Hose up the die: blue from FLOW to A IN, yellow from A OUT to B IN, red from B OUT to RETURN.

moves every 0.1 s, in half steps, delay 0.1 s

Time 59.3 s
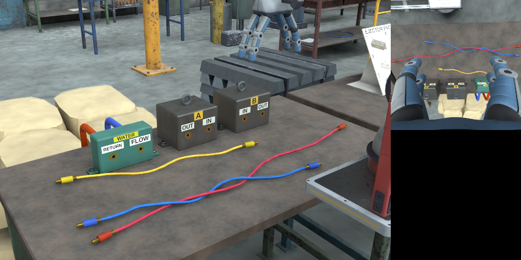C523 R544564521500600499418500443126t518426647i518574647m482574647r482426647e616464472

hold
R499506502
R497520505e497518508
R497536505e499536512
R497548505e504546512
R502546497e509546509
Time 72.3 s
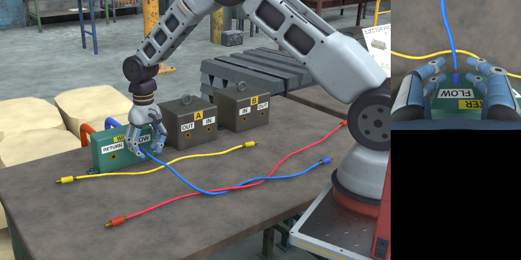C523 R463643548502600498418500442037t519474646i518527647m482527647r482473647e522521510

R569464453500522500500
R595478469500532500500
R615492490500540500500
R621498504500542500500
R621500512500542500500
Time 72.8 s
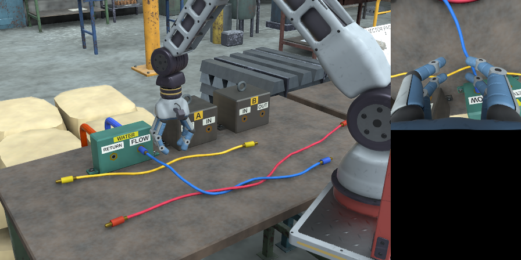C523 R485637540500600498406500465037t519474646i518527647m482527647r482473647e534505504

R619504515500542500500
R619504515500542500500
R619502515500542500500
R619502515501542498500
R620504513501542498500
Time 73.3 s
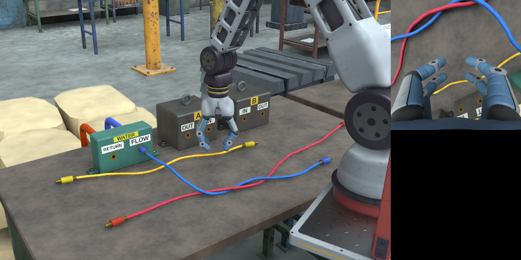C523 R516637544499600498400499503037t519474646i518527647m482527647r482473647e551496507

R620504513500542497500
R619502515498542499500
R619502515501542498500
R619502515501542498500
R619504515501542498500
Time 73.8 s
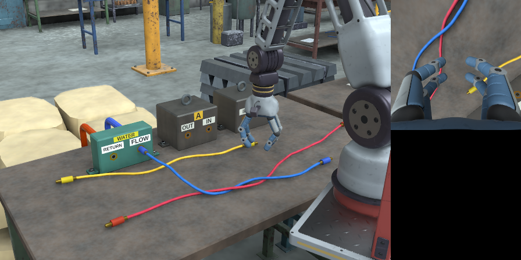C523 R548638547499600499409499540037t519474646i518527647m482527647r482473647e567491510

R619508515501542498500
R617514514501542498500
R615526514500542497500
R607534514500540497500
R588540510501534498500
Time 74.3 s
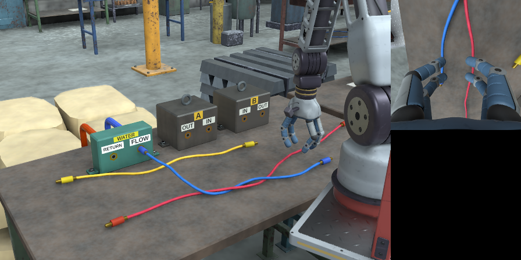C523 R579642550499600499430500572037t519474646i518527647m482527647r482473647e583491516

R566538507501526498500
R543530505501514498500
R525520506501506498500
R510510502
R504504501
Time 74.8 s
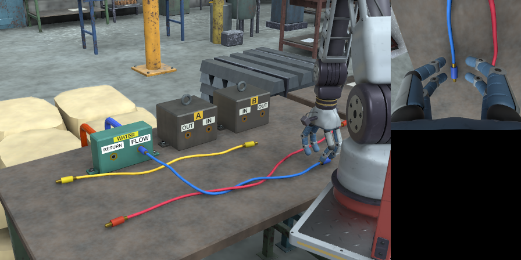C523 R592650552499600500443500582037t519474646i518527647m482527647r482473647e592496525

hold
hold
hold
R500516497t500502500i500497500m500497500r500503500
R502530494t500505500i500495500m500495500r500505500
R502532494i500495500m500495500r500505500
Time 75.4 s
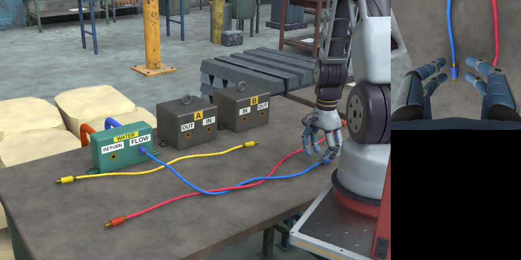C523 R592650552500600500443500582037t519474646i518526647m482527647r482473647e592497526

R501524498t500505500i500495500m500495500r500505500
R500516500t500505500i500495500m500495500r500505500
R500508500500498500500t500504500i500495500m500495500r500505500
Rt500504500i500495500m500495500r500505500
Rt500504500i500495500m500495500r500505500
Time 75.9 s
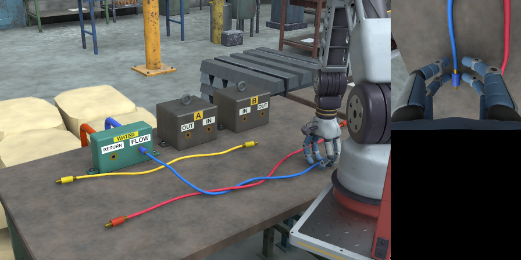C523 R592657551500600500443500582021t519482646i518519647m482519647r482481647e592502532

Rt500504500i500495500m500495500r500505500
Rt500504500i500495500m500499500r500501500
Rt500504500i500495500
Rt500504500i500495500
Rt500505500i500495500
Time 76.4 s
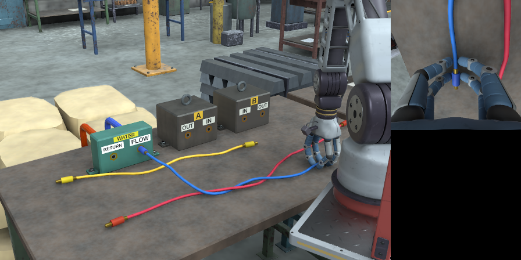C523 R592657551500600500442500582007t519488646i518512647m482516647r482484647e592502531

Rt500505500i500494500
Rt500502499i500497499m500497499r500503499
Rt500513494i500481491m500481493r500519493
Rt500524487i500467480m500467483r500533483
Rt500530481i500458471m500459474r500540474
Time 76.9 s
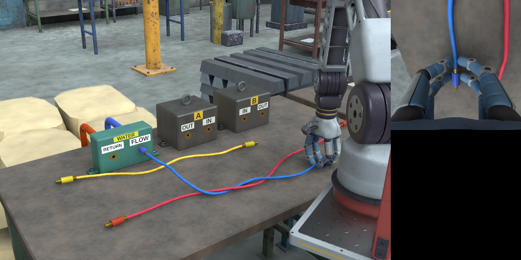C523 R592657551500600500442500582005t519490647i518511647m482515647r482485647e593501531

hold
Rr500539475
hold
Rt500529482
R500500500
R500484500498498499500
R497464500500492500500
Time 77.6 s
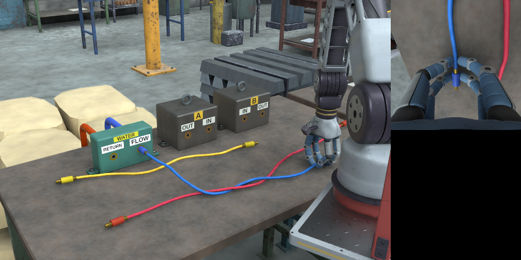C523 R592657551500600500442500582004t519490647i518511647m482514646r482487646e593501531

R489442502500478500500
R474430506500464500500
R445430515500452500500
R418442523500444500500
R398464526498440499500
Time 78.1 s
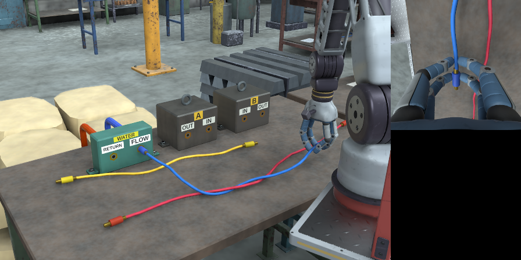C523 R587642553500600500425500566004t519490647i518511647m482514646r482487646e589492518

R392484529500440500500
R388498531499442502500
R388500531499442502500
R386500530499442502500
R387500528500442500500
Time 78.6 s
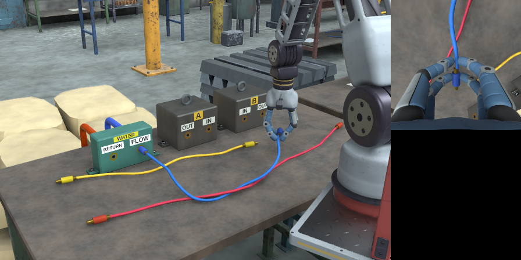C523 R559638561500600499402501517005t519490647i518511647m482514646r482487646e574493516

R389502530500442500500
R391508534499442502500
R399524539500442503500
R410538542500444503500
R437540541500454500500
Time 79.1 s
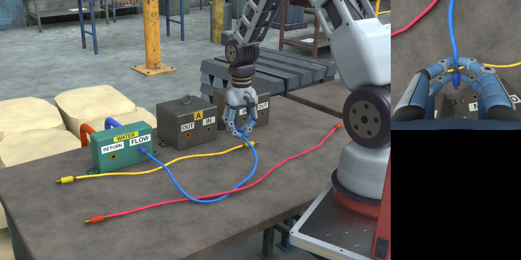C523 R530640570501600499406500465005t519490647i518511647m482514646r482487646e559501521

R461534538500468500500
R478520531500484503500
R485508521500494503500
R492498511
R497500505
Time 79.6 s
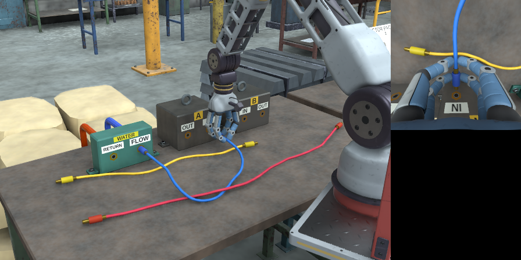C523 R520647578500600499418499442005t519490647i518511647m482514646r482487646e552511528

hold
hold
hold
R495498507
R491498513500500497500
R490498515
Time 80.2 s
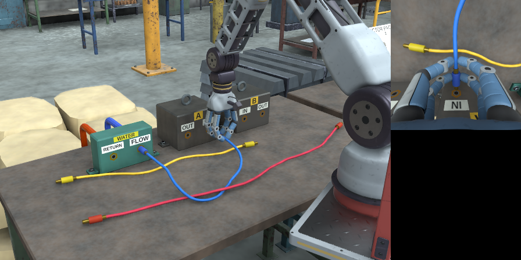C523 R519646580500600499418500442005t519490647i518511647m482514646r482487646e551511529

R490500515
R489498516
R489500516
R487500518
R486500520
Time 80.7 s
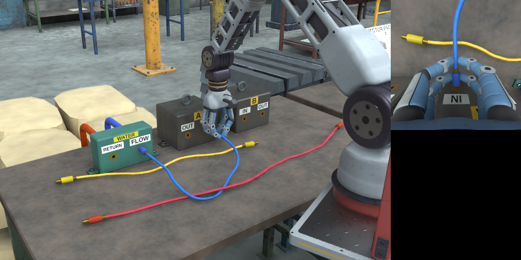C523 R516646583501600499418500442005t519490647i518511647m482514646r482487646e550514530

R486500520
R487498518
R490500515
R492498511
hold
hold
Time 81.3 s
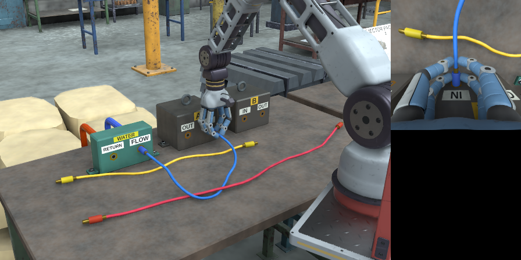C523 R515647586502600498418500442005t519490647i518511647m482514646r482487646e549516532

R498498503
R502498497
R502498497
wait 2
R501500498t500526485i500462475m500464478r500535479
R500500500t500510493i500481489m500482490r500518491
Rt500491499i500506498m500504499r500496499
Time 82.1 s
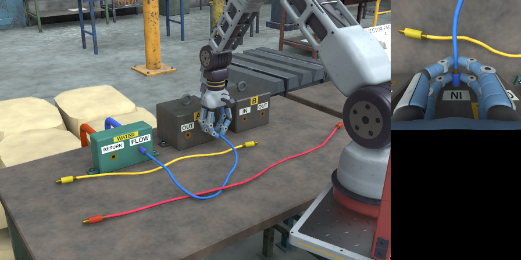C523 R515647586501600499418500442005t519490647i518511647m482514646r482487646e549515531

Rt500484500i500516499m500513500r500487500
Rt500482501i500519500m500514501r500486501
Rt500490501i500513501
Rt500498500i500504500m500504500r500496500
R501496498
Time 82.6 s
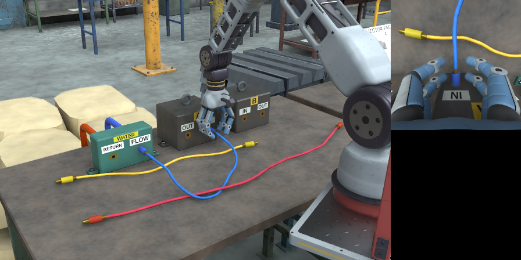C523 R515646586501600499418500442038t519472647i518527646m482527647r482473646e549515531

R511478495i500499500m500499500r500501500
R520458492500504500500
R527458492500518500500
R529472493500532500500
R531484495500546500500
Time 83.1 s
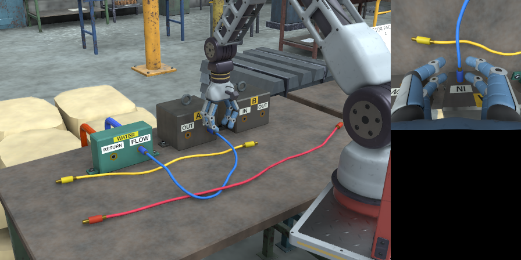C523 R519639584501600499414500449037t519473646i518526646m482527646r482473646e553510528

R527488497500554500500
R524492497500558500500
R526494498502558501500
R527498500502558501500
R527502500500558500500
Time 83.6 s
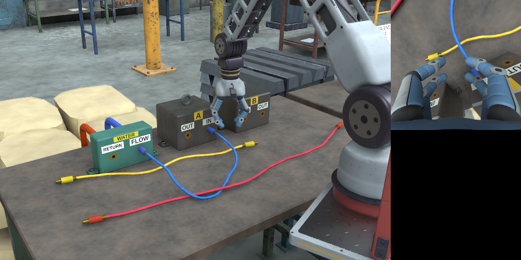C523 R526637583500600500400500496037t519473646i518526646m482527646r482473646e557506526

R526506498500558500500
R524510497500558500500
R521514498500558500500
R518518498500558500500
R517520500500558500500
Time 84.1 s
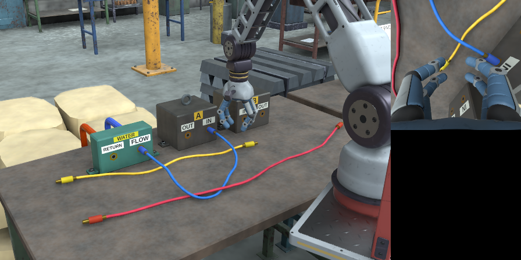C523 R532639583500600500412500547037t519473646i518526646m482527646r482473646e560505527

R514522500500558500500
R513524499500560500500
R510526500500558500500
R507522500500550500500
R506518499500540500500
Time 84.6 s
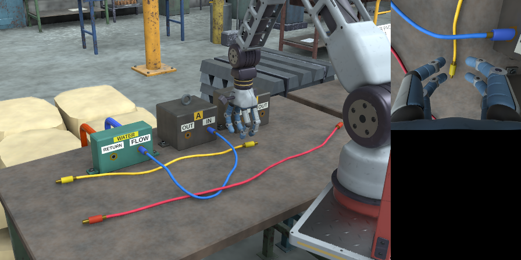C523 R536645583500600499448500585037t519473646i518526646m482527646r482473646e561508530

R503518500500524500500
R504520501500512500500
R503516500
hold
R500502500
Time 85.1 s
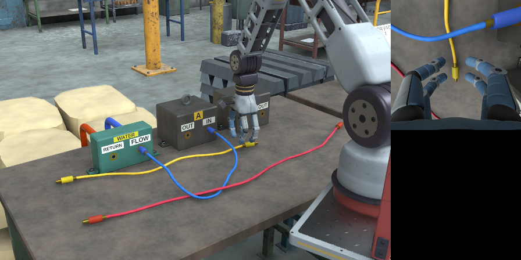C523 R537650583500600499462501593037t519473646i518526646m482527646r482473646e560510533

hold
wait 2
R500516500t500503500i500497500m500497500r500503500
R501530498t500505500i500496500m500495500r500504500
R501534498i500496500r500504500
R501524498t500504500i500496500m500495500r500504500
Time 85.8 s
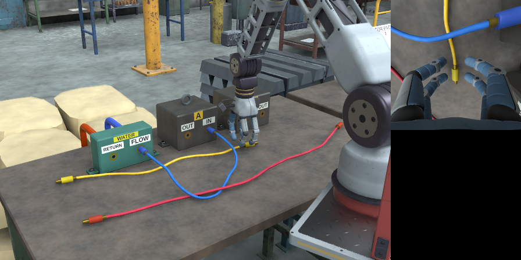C523 R537653583500600499462500592032t519476646i518524646m482524646r482475646e559512534

R500516500t500504500i500496500m500495500r500504500
R500508500t500504500i500496500m500495500r500504500
Rt500504500i500496500m500495500r500504500
Rt500504500i500496500m500495500r500504500
Rt500504500i500496500m500495500r500504500
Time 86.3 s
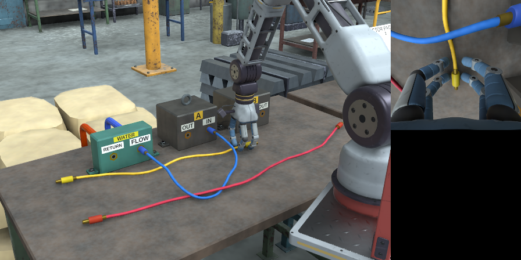C523 R537657582500600500462500592020t519483646i518519646m482517647r482481646e559515536

Rt500504500i500496500m500495500r500504500
Rt500504500i500496500m500500499r500499500
Rt500504500i500496500m500500499r500499500
Rt500505500i500496501
Rt500505500i500496500
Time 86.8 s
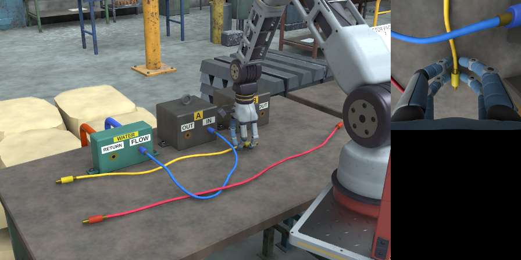C523 R537657582500600500462500592008t519488647i518513646m482515647r482482647e559515536

Rt500505500i500495500
Rt500507499i500494500m500500501
Rt500503499i500493499
R500502500503500500500t500508497i500490496m500493498r500508498
Rt500520490i500475487m500477489r500524490
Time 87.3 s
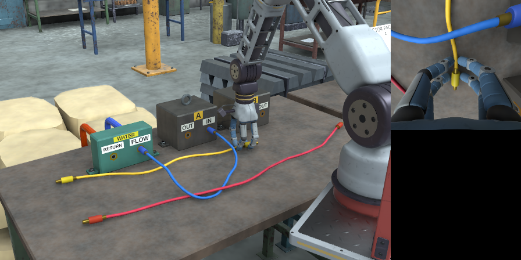C523 R537656582500600499462500592005t519490648i518511648m482516647r482482647e559514536

Rt500530482i500463475m500464478r500536479
Rt500533479i500458470m500461474r500539475
Rm500462475r500538476
R502502501t500532480r500537477
R513498502500498500500
R528496502
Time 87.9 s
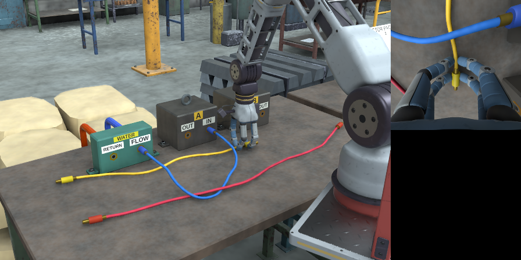C523 R537656582500600500462500592004t519491648i518511648m482513646r482486645e559514536

R546494501500492500500
R564492499500486500500
R582492494500480500500
R595494491500476500500m500462476
R601498492500474497500
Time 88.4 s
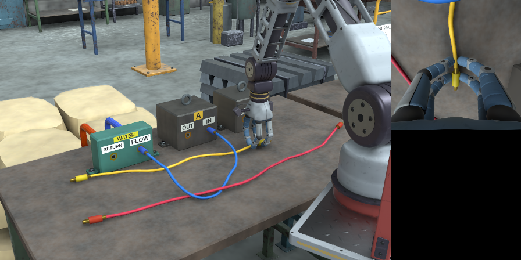C523 R551655582500600500453499588004t519491648i518511648m482513646r482486646e567511536

R600500500500474497500
R598500517500474500500
R594502534500474500500
R588502549500474497500
R581504559500476497500
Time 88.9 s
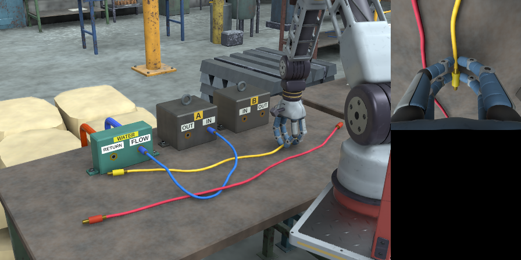C523 R576655584499600500434499575004t519491648i518511648m482513646r482486646e583509539

R577502568500480500500
R570504574500486500500
R568502577501492498500
R564504576
R555502565
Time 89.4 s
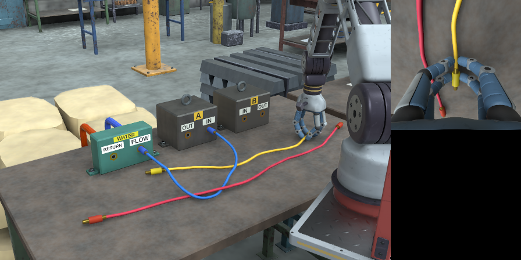C523 R596656601500600500423500563004t519491648i518511648m482513646r482486646e595516546

R542502551
R528500534
R518502523
R509500511
R504500505
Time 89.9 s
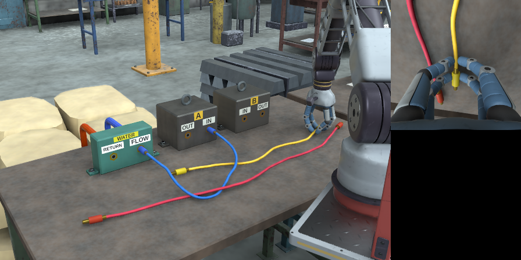C523 R606656613500600500423500563004t519491648i518511648m482513646r482486646e601523551

hold
hold
R498500499
R497500498t500524485i500466477m500469482r500530483
Rt500504495i500489492m500490495r500510495
Rt500486499i500510498m500509500r500491500
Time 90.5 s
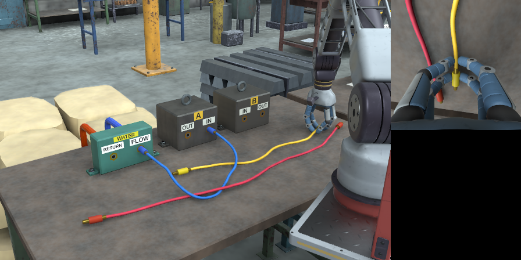C523 R607656614500600500423500563004t519491647i518512648m482513646r482486646e601523551

Rt500482500i500516500m500513501r500487501
Rt500482501i500518501m500515501r500487501
Rt500493500i500510501m500508501r500493501
Ri500503500
R497494498500496500500i500499500m500499500
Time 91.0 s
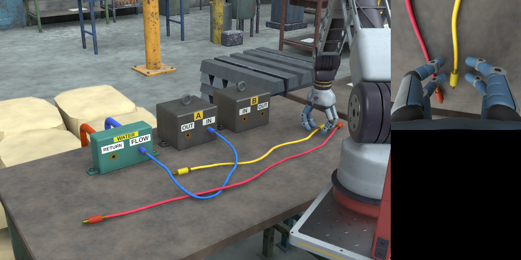C523 R607656614500600500423500563039t519472646i518527647m482527647r482473646e601523551

R490478493500486500500m500499500r500501500
R474466484500472500500t500501500
R453466469500460500500
R435472457500454500500
R422480450500448500500
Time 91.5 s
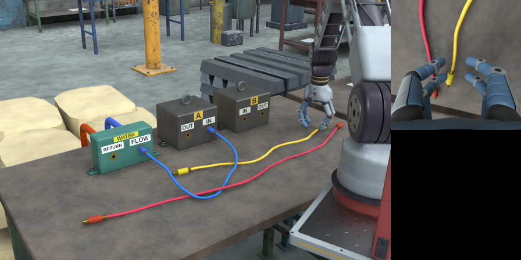C523 R601651610500600501412500548037t519473646i518527647m482527647r482474646e598518547

R416486446498444499500
R414488445498442499500
R414488445499442502500
R414490445499442502500
R414490445500444500500
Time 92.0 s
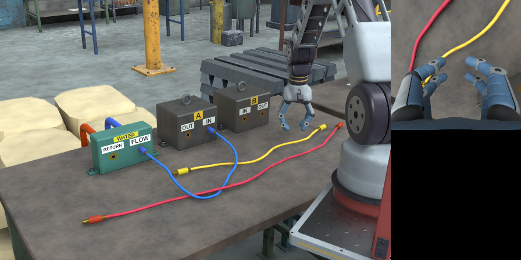C523 R580646597500600500400500500037t519474646i518527647m482527647r482474646e585509539

R413490444500444500500
R414488445499444502500
R414488445497442500500
R414488445498442499500
R414490445500444500500
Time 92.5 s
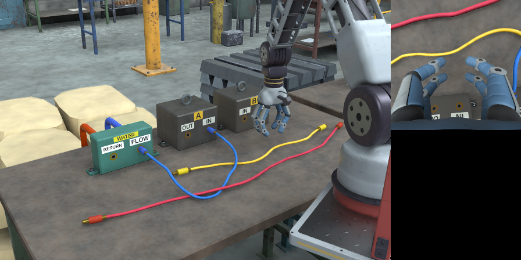C523 R557643583500600500413500450037t519474646i518527647m482527647r482474646e573504530

R415490443500444500500
R414490445499442502500
R414490445499442502500
R414490445500444500500
R414490445500444500500
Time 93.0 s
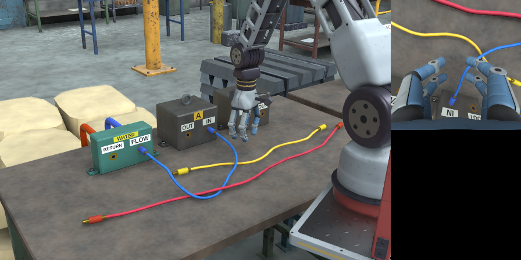C523 R534641568500600500450500414037t519474646i518527647m482527647r482474646e561501521

R414490445500444500500
R414490445499444502500
R414492445499442502500
R416498446500442500500
R416512446500444500500
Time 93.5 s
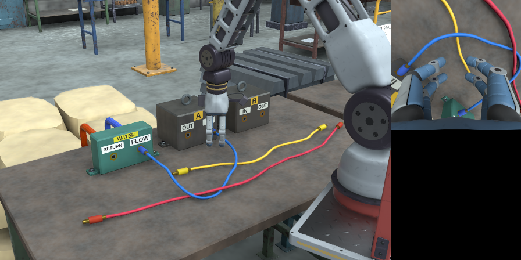C523 R511638554500600500499500400037t519474646i518527647m482527647r482474646e549500512

R424528452500446500500
R442540464499454502500
R464544475499464502500
R482540487500480500500
R492528494500492500500
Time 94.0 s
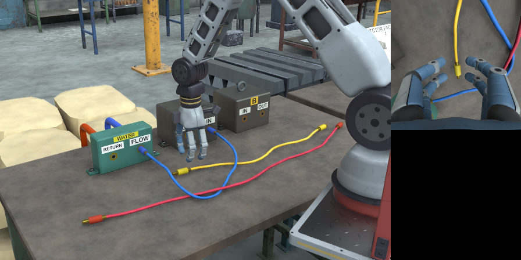C523 R495644544500600500540500408037t519474646i518527647m482527647r482474646e537506508

R497516498
hold
R500502500
hold
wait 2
R502516501500498500500t500502500i500497500m500497500r500503500
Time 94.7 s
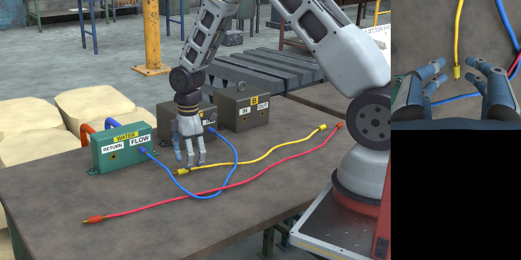C523 R493650542500600500546500411037t519474646i518527647m482527647r482474646e534509509

R503532502t500504500i500495500m500495500r500505500
R503534502i500495500m500495500
R502524501t500504500i500495500m500495500r500505500
R500514500t500504500i500495500m500495500r500505500
R500508500t500504500i500495500m500495500r500505500
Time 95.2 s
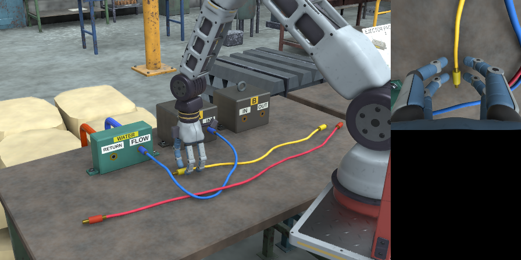C523 R493655543500600500546500411029t519477646i518522647m482522647r482478646e532512512

Rt500504500i500495500m500495500r500505500
Rt500504500i500495500m500495500r500505500
Rt500504500i500495500m500495500r500505500
Rt500504501i500495500m500499500r500500499
Rt500504501i500495500r500500499
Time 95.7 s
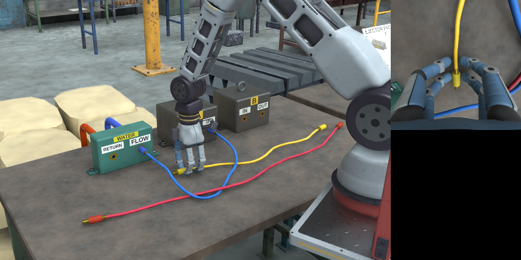C523 R493657543500600500546500411013t519485646i518514647m482516647r482484647e531513512

Rt500505500i500495500
Rt500506500i500495500
Rt500506499i500494499r500500501
Rt500507499i500493499
Rt500509496i500488495m500489496r500509497
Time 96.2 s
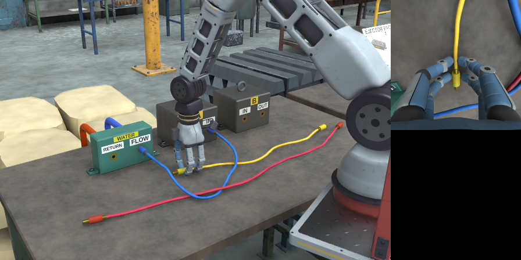C523 R493656543500600500546500411006t519489648i518510648m482516647r482483647e531513512

Rt500520490i500473486m500473488r500526488
Rt500530482i500460473m500461477r500538477
Rt500532480i500458470m500460474r500540475
hold
hold
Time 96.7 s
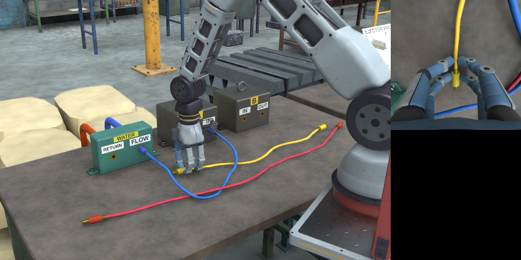C523 R493657543500600500546500411004t519490648i518510648m482512646r482485646e531513512

R500486500500502500500
R500472500500506500500
R502462501500520500500
R503460502500534500500
R505454506500544500500
R509450509498550499500
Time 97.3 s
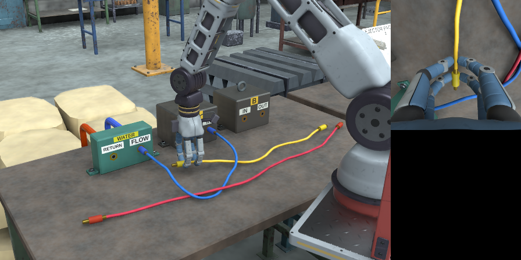C523 R494650543500600500534500406004t519490648i518510648m482512646r482486646e535508510

R516452516500554497500
R521458522500554497500
R528470530501554498500
R535482534500554500500
R537494538498554499500
